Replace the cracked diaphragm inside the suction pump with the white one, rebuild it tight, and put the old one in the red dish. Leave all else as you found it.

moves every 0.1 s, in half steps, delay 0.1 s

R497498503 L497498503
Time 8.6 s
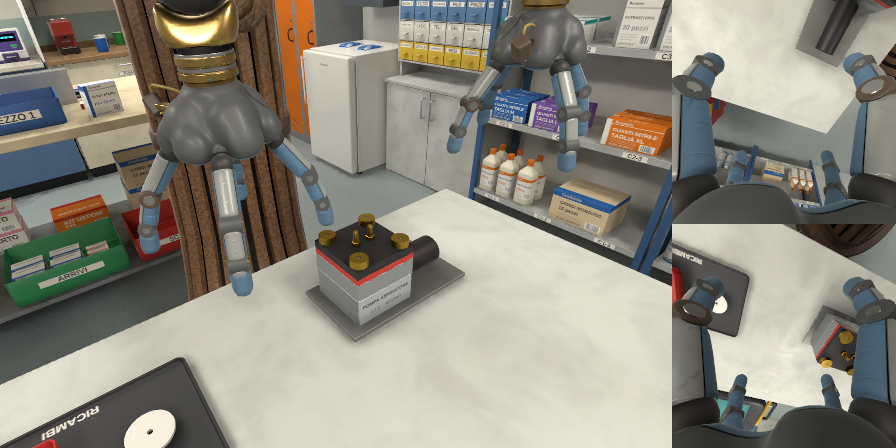C532 R466567359500600500598500521195t500390679i609500679m500609679r391500679e450504462 L570558406500600500402500479195t500610679i610500679m500390679r390500679e569501510

Ri503500499r497500499
Ri513500494r487500494
Ri523500489r477500489
Ri526500486r474500486 L497498500
Ri521500486r479500486
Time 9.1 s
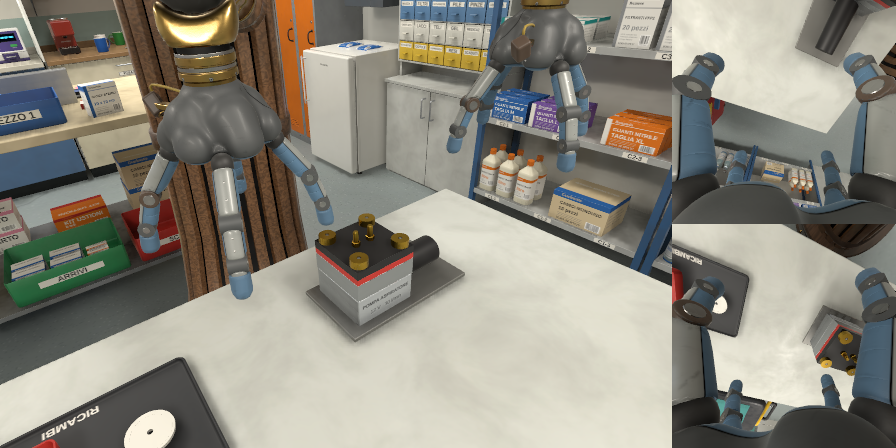C532 R466567359500600500598500521195t500390679i627500672m500609679r373500672e450504462 L570559406500600500402500479195t500610679i610500679m500390679r390500679e569501510

Ri514500489r486500489
Ri509500493r491500493
hold
Rt500501500 Li499500500m500501500r501500500
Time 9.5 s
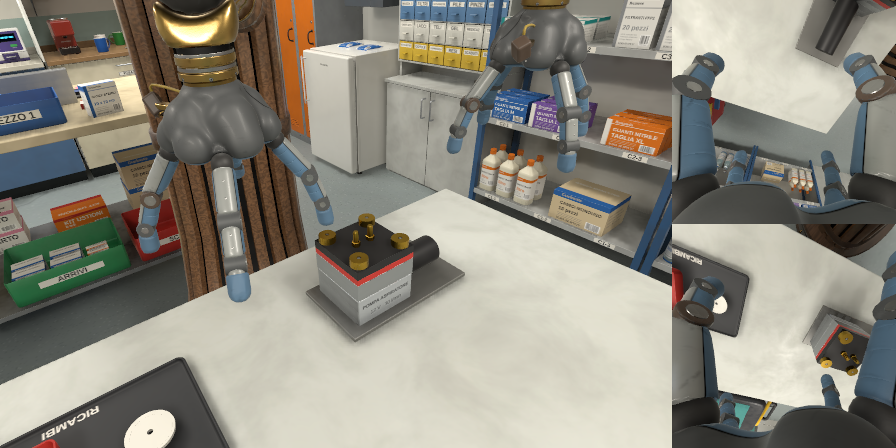C532 R466567359500600500598500521195t500390679i646500658m500609679r354500658e450504462 L570559406500600500402500479195t500610679i610500679m500390679r390500679e569501509

R508500503500490500500t500506500m500494500 L492500512500494500500t500494500i494500500m500506500r506500500
R525502507500476500500t500511500m500489500 L488502528500486500500t500488500i488500500m500511500r512500500
R546502512500466500500t500511500m500489500 L478506547499480499500t500489500i488500500m500511500r511500500
R564504517499464499500t500509500m500489500e506494497 L472508564500478500500t500491500i489500500m500511500r511500500
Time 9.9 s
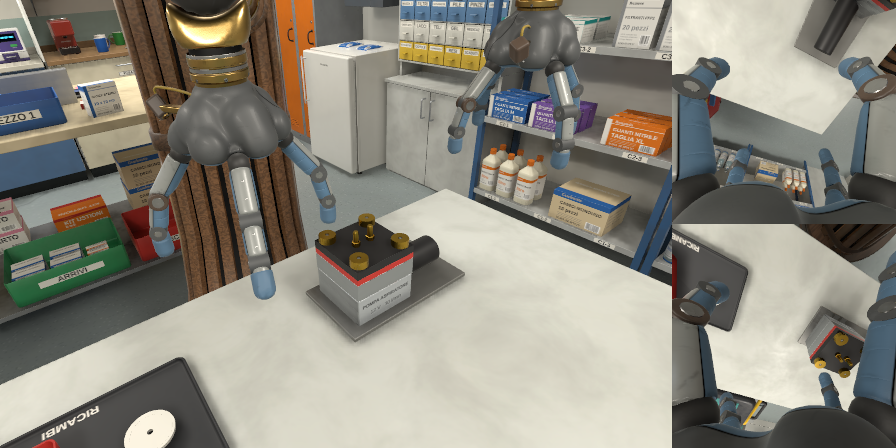C532 R472568360499600500593500536178t500401679i645500659m500599679r356500659e449505461 L568560411500600500405500470178t500599679i598500679m500401679r402500679e565504515

R578506520499464499500t500506500m500489500e511486498 L466512578500478500500t500494500i489500500m500511500r511500500
R591506522499464499500t500505500m500489500e514484492 L464514588500478500500t500495500i489500500m500511500r511500500e451514580
R591506519499474499500t500505500m500489500e517480489 L461516593500478500500t500494500i489500500m500511500r511500500e447510584
R583506519t500507500m500489500e520476490 L461516593501480501500t500493500i489500500m500511500r511500500e444506584
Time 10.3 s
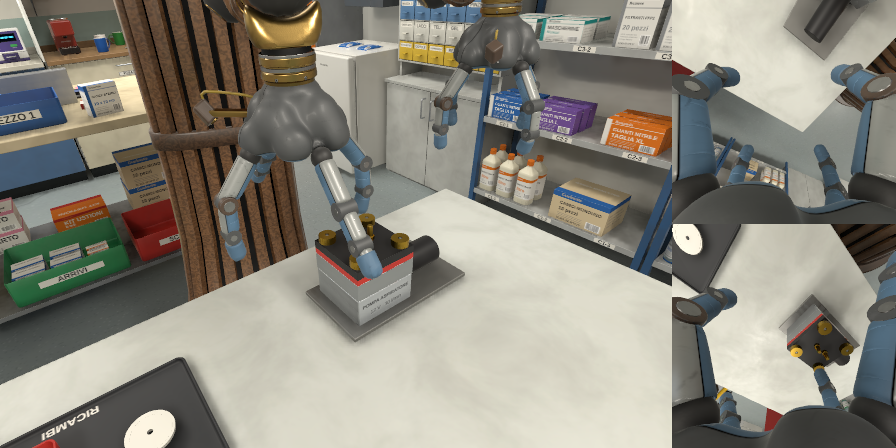C532 R491569364499600500581501558157t500409679i645500659m500586679r356500659e452502461 L560563430501600499411500454157t500591679i585500679m500414679r414500679e554507533

R567504517500498497500t500508500m500489500e519476491 L459516592501480501500t500492500i496500500m500504500r504500500e441498584
R550502513t500508500m500489500 L458516593503478500500t500492500i496500500m500504500r504500500e441492584
R531498507t500508500m500489500 L459514589503484500500t500492500m500503500e446482580
Rt500508500m500489500 L465512581t500491500i480500499m500520499r520500499e456474573
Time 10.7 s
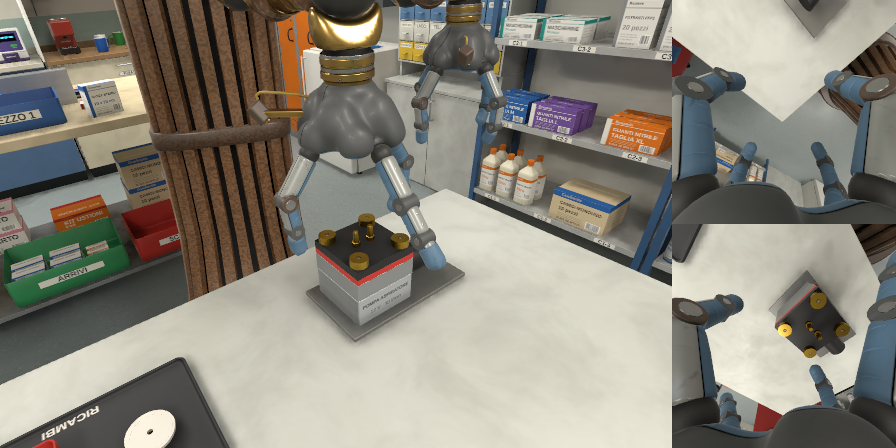C532 R503570366500600500581500559137t500418679i645500659m500574679r356500659e455499459 L553566447501600499418500442142t500582679i580500679m500420679r420500679e543507548

R499498501t500508500m500488500 L472510567t500501500i499500500m500502500r501500500e466472561
Rt500508500m500488500 L478508550t500501500i501500500m500499500r500500499e475476544
Rt500508500m500488500 L487504531t500501500i509500500m500491500r492500500e486484526
Rt500510500m500487500 L494502514r496500500e497494508
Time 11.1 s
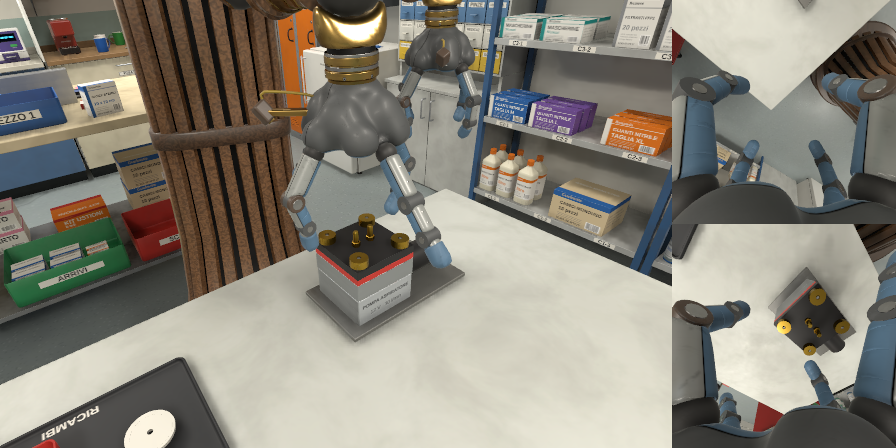C532 R503570366500600500581500559110t500429679i645500659m500559679r356500659e455498459 L548568460501600500419500442135t500579679i575500679m500425679r425500679e534500563

Rt500512500m500487500
Rt500512500m500487500 Li501500500m500499500
R497498503t500513500m500487500
Rt500513499m500487499
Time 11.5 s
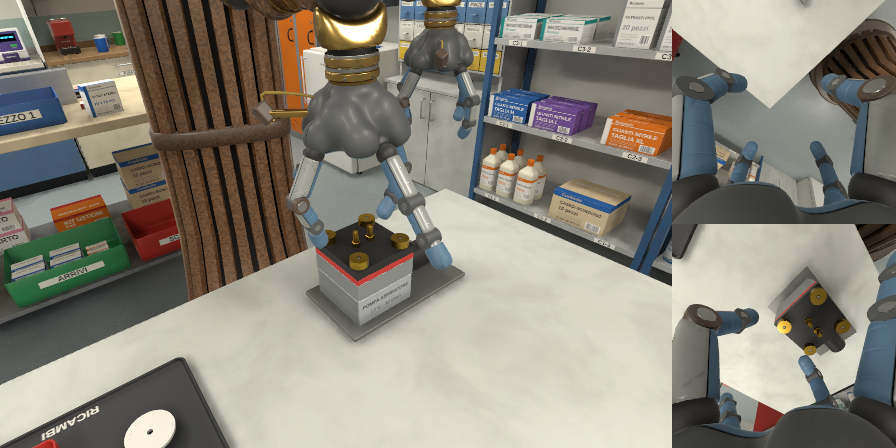C532 R503570366500600500581500559083t500442679i645500659m500545679r356500659e455498459 L548569460500600500419500442136t500578679i578500679m500422679r423500679e534500564

Rt500513499m500486499
R494496505t500513500m500487500 L494496503
Rt500512500m500494500
Rt500512500m500495500
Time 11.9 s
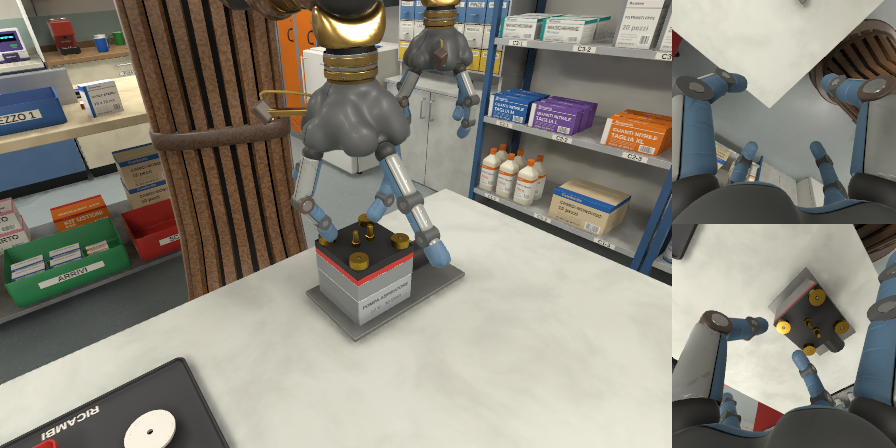C532 R503570367500600500581500559048t500461679i645500659m500529679r356500659e455498460 L547568460500600500419500442136t500578679i578500679m500422679r423500679e534500564

Rt500512500m500497500
Rt500503499m500494498
Rt500514493i499500501m500475487r501500501
R497500500t500504500i501500498m500499500r498500498
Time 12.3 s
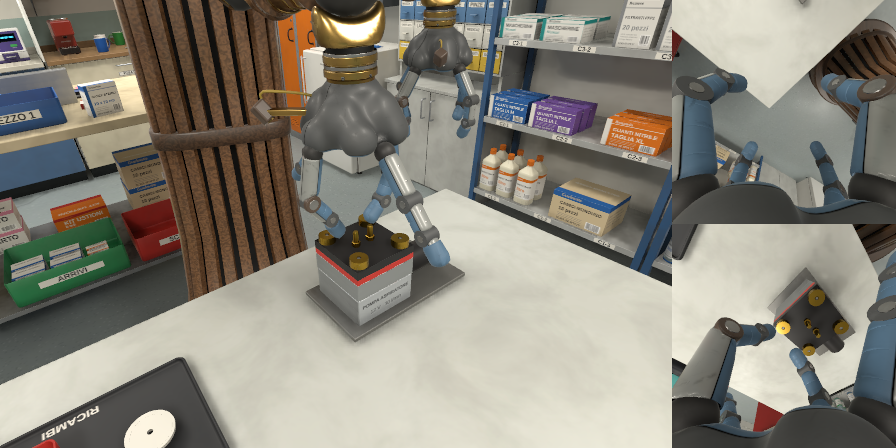C532 R503570367500600500581500559034t500470678i644500659m500524678r356500659e455498460 L547569460500600500419500442136t500578679i578500679m500422679r423500679e534500564

R499510501t500508497i500500499m500491495r500500499 L497498503
R500524500t500493504i502500498m500512506r498500498
R500542500t500498501m500505502
R499554499t500509496i502500498m500490494r499500499
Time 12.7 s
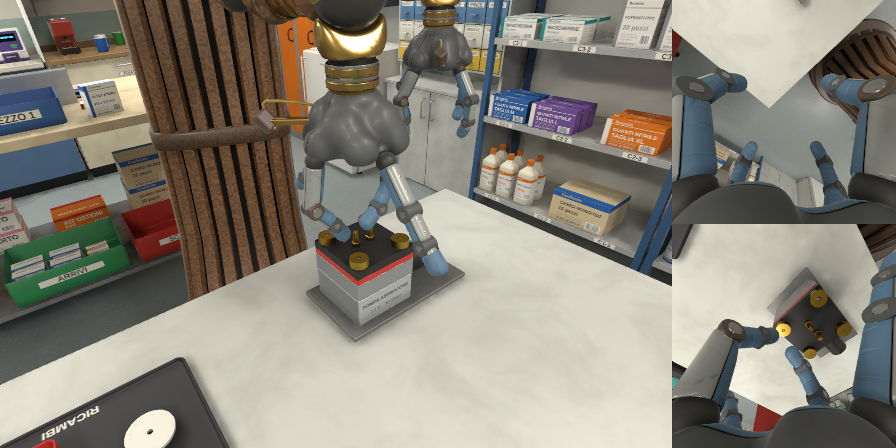C532 R503574367500600500581500559024t500475677i641500662m500518676r358500661e455499459 L547568461500600500419500442136t500578679i578500679m500422679r423500679e534500564

R499550501t500499501i504500496m500505502r496500497
R499534499t500501500m500499500r497500497
R501516480t500495504i503500497m500511506r496500496e505490473
R500504462e510480458
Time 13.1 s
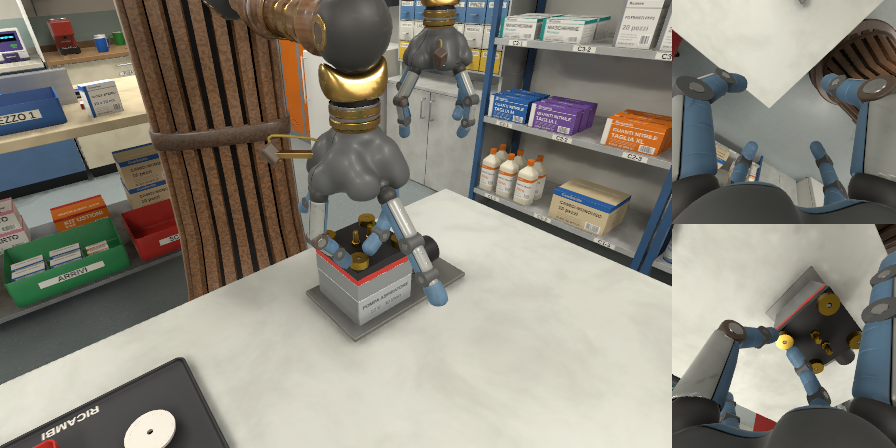C532 R504584366500600500581500559023t500476677i640500663m501519676r356500659e452502456 L547568461500600500419500442136t500578679i578500679m500422679r423500679e534500564

R472500493m499506503
R446498544i503500497m499503501
R472498567
R519502556m510495499e503500533
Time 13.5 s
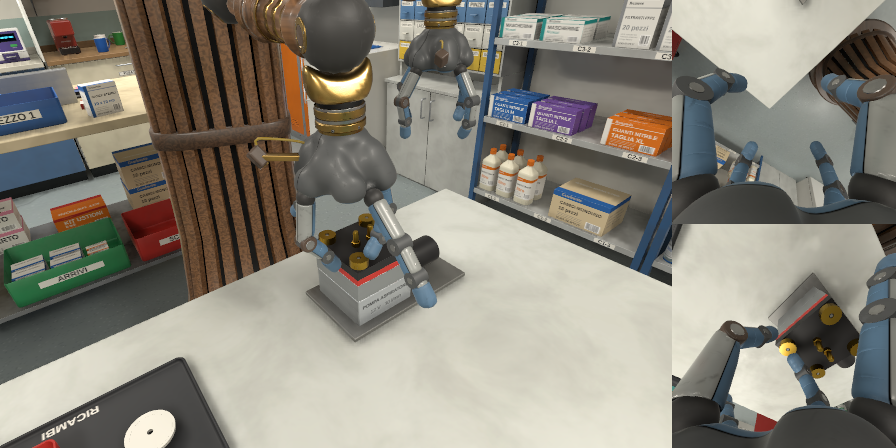C532 R499584367501600500581499559036t500475679i637500665m493531681r354500658e451503458 L547569460500600500419500442136t500578679i578500679m500422679r423500679e534500564

R559500505500500503500i506500495m505496499e528464469
R570498452m501498499e535446417
R527498432e519466423
R477506451t500506498i505500496e497500467
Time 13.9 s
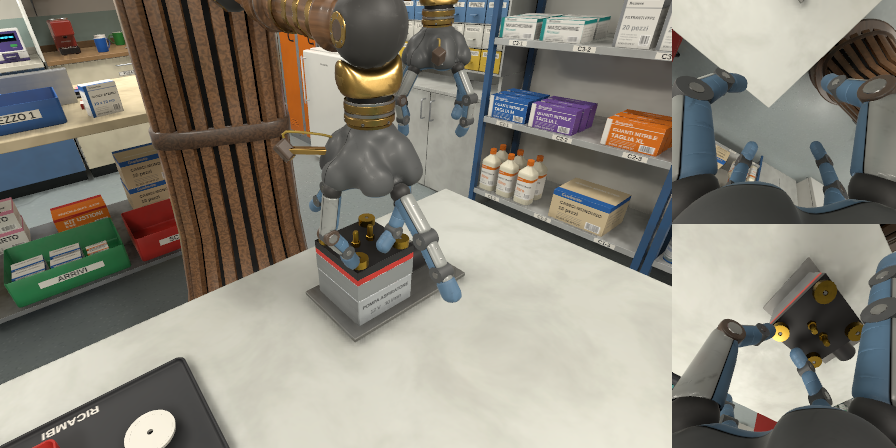C532 R509584364499600500581501558032t500474680i640500663m500526679r354500657e455497451 L547569461500600500419500442136t500578679i578500679m500422679r423500679e534500564

R433500501t500501499i505500496e479532533
R426492555i505500496e470546579
R467494571i504500496e482528569
R519500556m506492497e502500528
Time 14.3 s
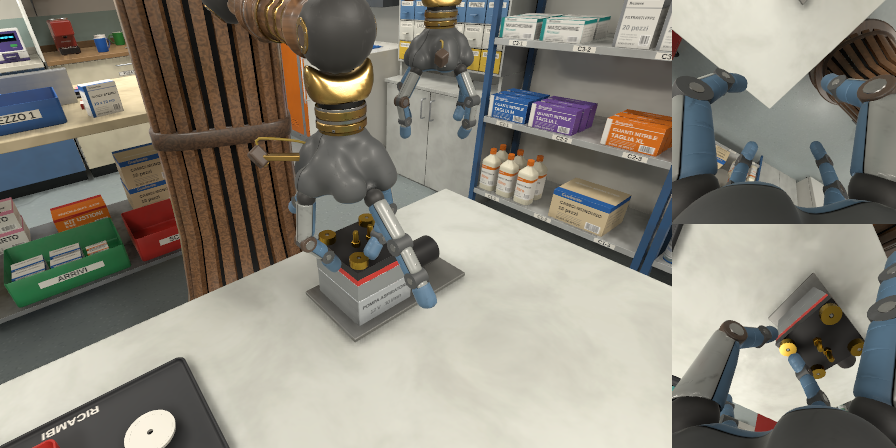C532 R499584369501600500581500559034t500475679i644500659m498529680r354500657e450505462 L547568461500600500419500441136t500578679i578500679m500422679r423500679e533500564

R561500501i503500497m503495498e526468466
R570502449m501499499e535450414
R527500432m502500500e519466423
R474508448i504500496e497498464
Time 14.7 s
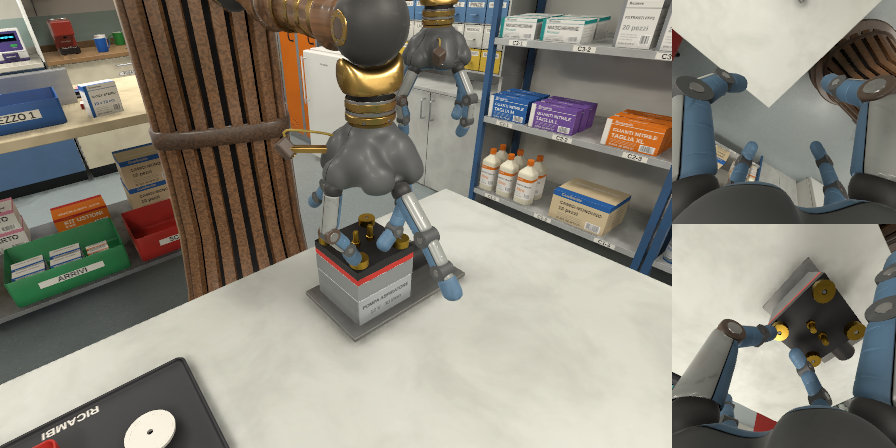C532 R509583366499600500581501558032t500473679i643500660m500525678r354500657e454499455 L547568461500600500419500442136t500578679i578500679m500422679r423500679e534500564

R432502500
R424494556
R469494572m502499500
R519500556m511493498
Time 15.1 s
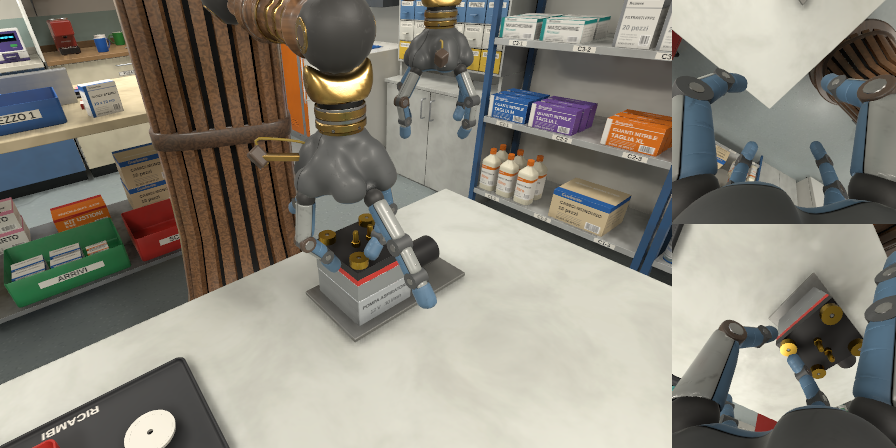C532 R499584369501600499581500559034t500475679i643500660m497529680r354500657e450505462 L547568461500600500419500441136t500578679i578500679m500422679r423500679e533500564

R561502501m504496499e528464466
R570502449m501499500e537444417
R525500433e520464424
R471506451t500502500m499500500e496500466
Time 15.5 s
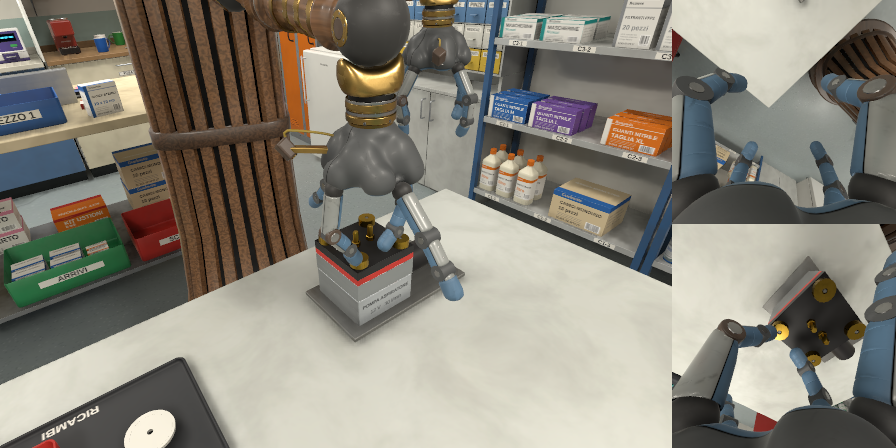C532 R509584364499600500581501559031t500474679i643500660m501525679r354500657e455497451 L547569461500600500419500442136t500578679i578500679m500422679r423500679e534500564

R432500500e480532532
R426494555e473546580
R469496572
R519502556m511492498
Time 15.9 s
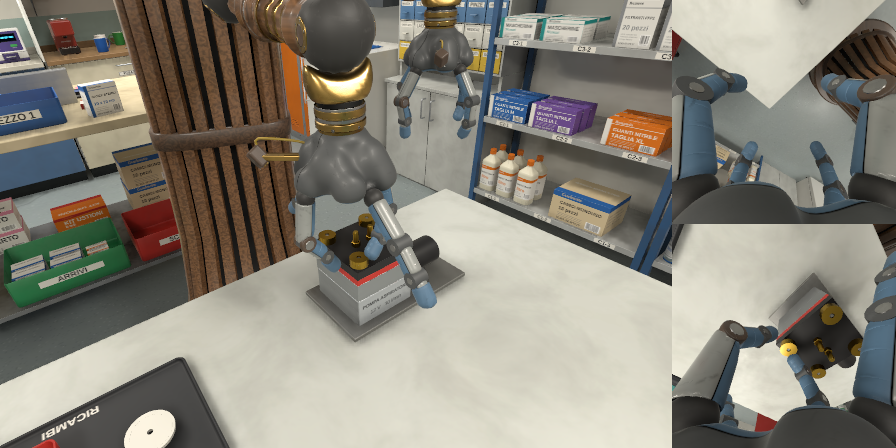C532 R499583367501600500581499559038t500475679i643500660m492532681r354500657e451503459 L547568460500600500419500441136t500578679i578500679m500422679r423500679e534500564

R562502503m504495498
R570502449m501499500
R527500432e520462424
R477504451t500506498e501492466
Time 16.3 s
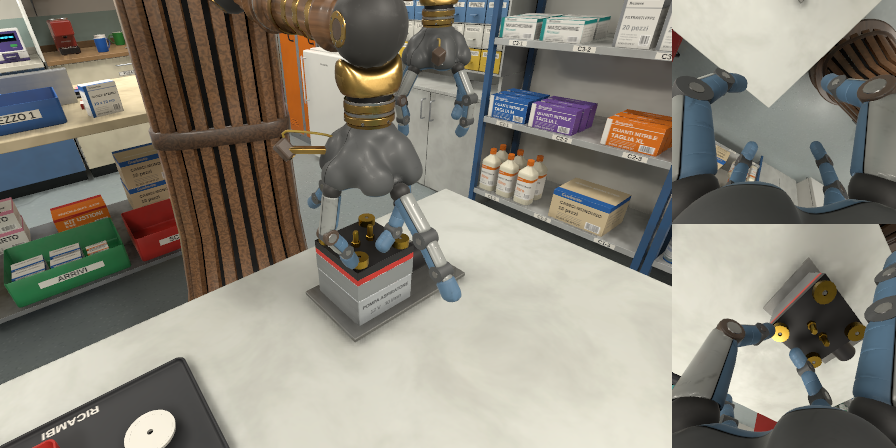C532 R509584364499600500581501559032t500473679i643500660m500525679r354500657e454497451 L547568460500600500419500442136t500578679i578500679m500422679r423500679e534500564

R433500501e482530533
R426494555e471548581
R469494572e482530569
R517500557m511492497e502500528
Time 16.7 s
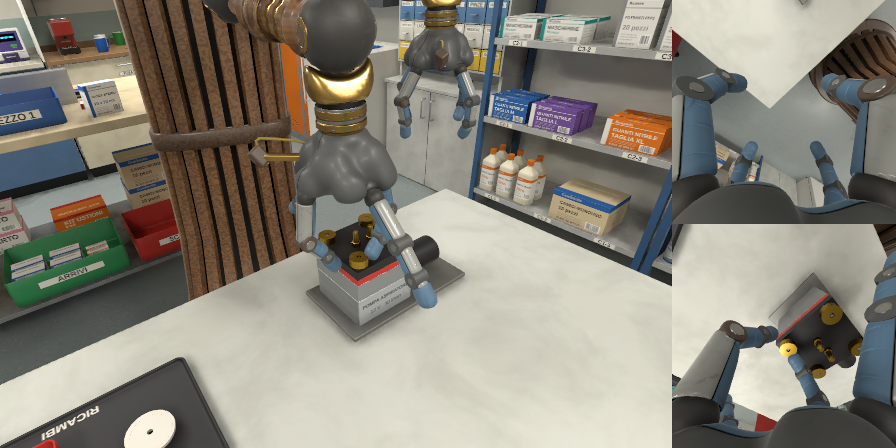C532 R499584369501600499581500559034t500475679i643500660m498529681r354500657e450505462 L547568461500600500419500441136t500578679i578500679m500422679r423500679e533500564

R561500501e526466466
R570502449m500499499e535448414
R527500432
R477506451
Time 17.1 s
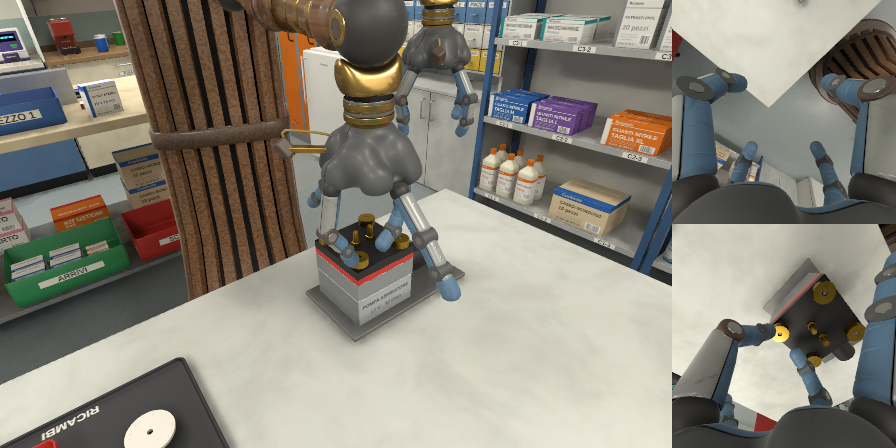C532 R509583366499600500581501558033t500472680i643500660m500525679r354500657e454498455 L547568461500600500419500442136t500578679i578500679m500422679r423500679e534500564

R432500500
R426494555e473546580
R469494572e486526570
R519500556m511492498e504498528
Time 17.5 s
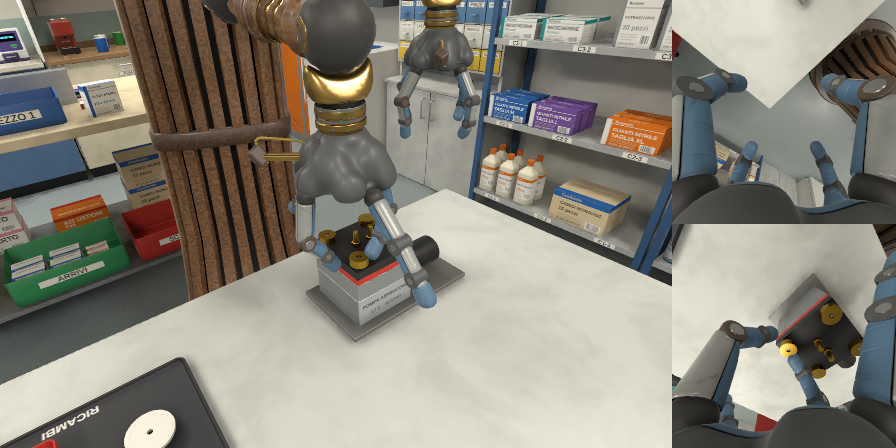C532 R499584368501600500581500559038t500475679i643500660m493532681r354500657e451503459 L547568460500600500419500441136t500578679i578500679m500422679r423500679e534500564

R561502501m504495499
R570502449m501498500
R527500432t500501500
R478504450m499500500
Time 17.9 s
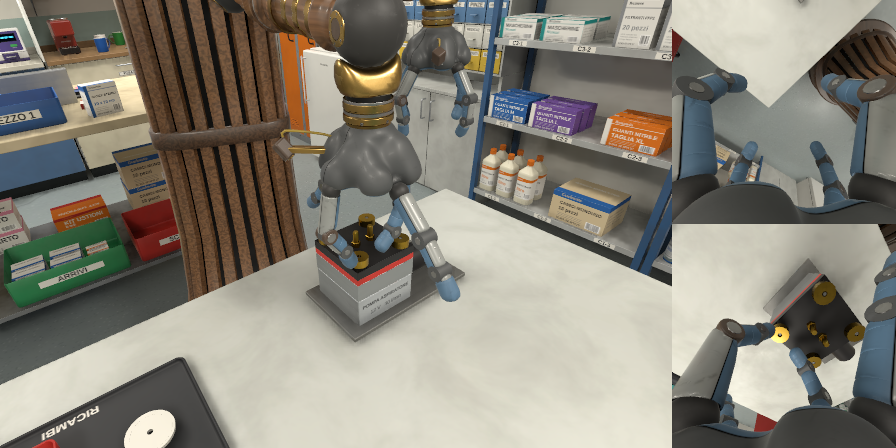C532 R509583365499600500581501558034t500471680i643500660m501525679r354500657e454499455 L547568461500600500419500442136t500578679i578500679m500422679r423500679e534500564

R433500501t500502499e483528532
R426494555e475542580
R469494572e483526570
R517500557m509492497e502500528
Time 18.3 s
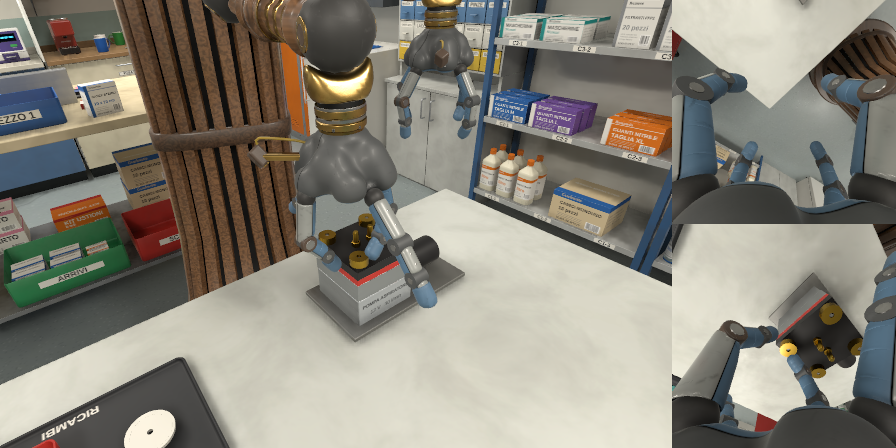C532 R499583368501600500581500559037t500475679i643500660m492532681r354500657e451503459 L547569460500600500419500441136t500578679i578500679m500422679r423500679e534500564

R561502501t500499500m505495498e526468466
R572504448m502499499e535450414
R528500430m501500500
R478502450t500508498
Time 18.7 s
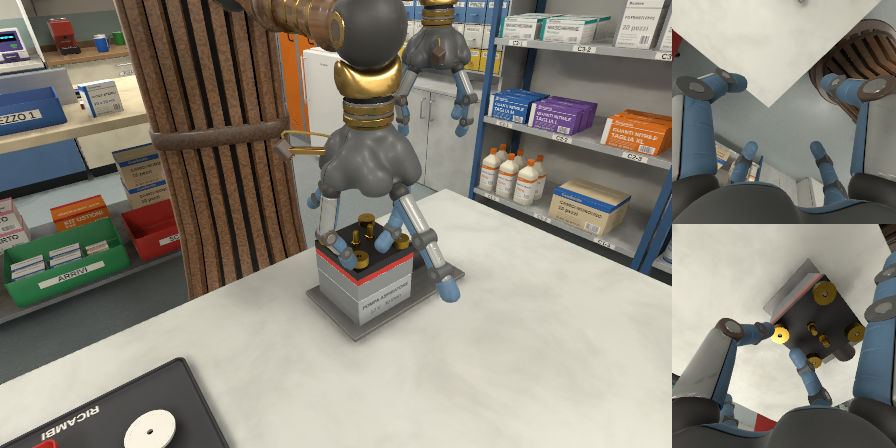C532 R509583365499600500581501558035t500470680i643500660m501525678r354500657e454499455 L547568461500600500419500442136t500578679i578500679m500422679r423500679e534500564

R433498501t500503499
R426492555t500501500e473544580
R465494568
R511502550
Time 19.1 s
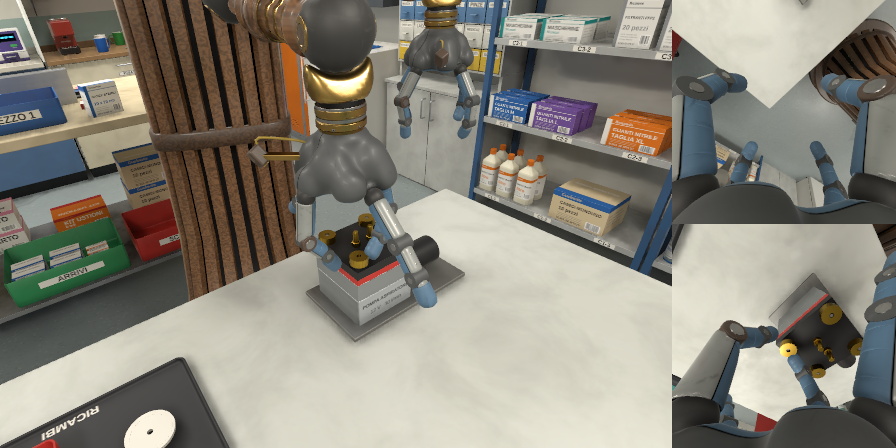C532 R499583367501600500581500559038t500475679i643500660m493533681r354500657e451503459 L547568461500600500419500441136t500578679i578500679m500422679r423500679e534500564

R538502509m504495498
R532502473m501499500
R511500468
R495498483
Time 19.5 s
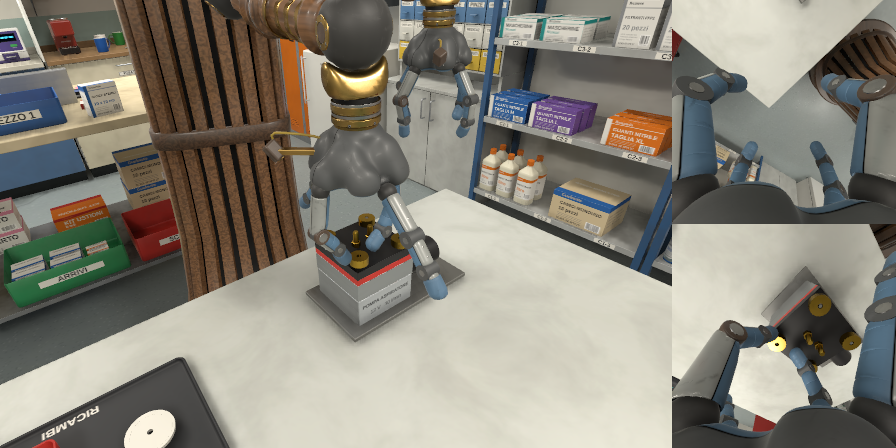C532 R504584368499600500581501558031t500474679i643500660m500525679r354500657e452502458 L547569461500600500419500442136t500578679i578500679m500422679r423500679e534500564

R490496498
R493496504
hold
hold
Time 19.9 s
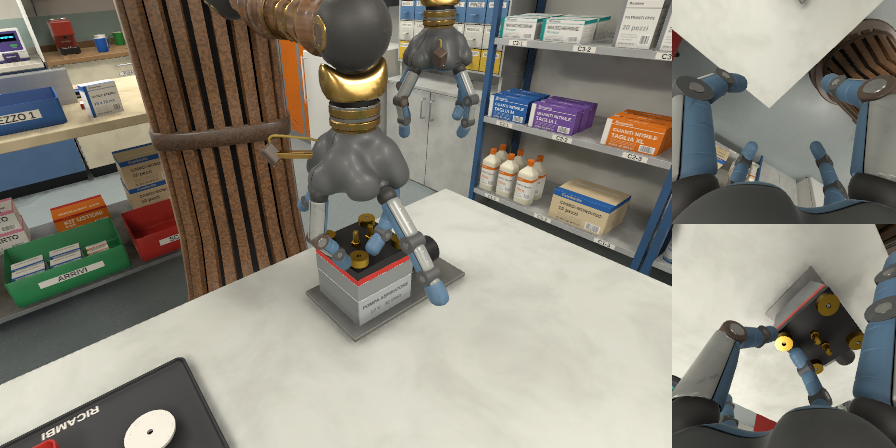C532 R504584367500600500581500559031t500475679i643500660m500526679r354500657e452502457 L547568461500600500419500442136t500578679i578500679m500422679r423500679e534500564

hold
hold
R496498498
R496498498
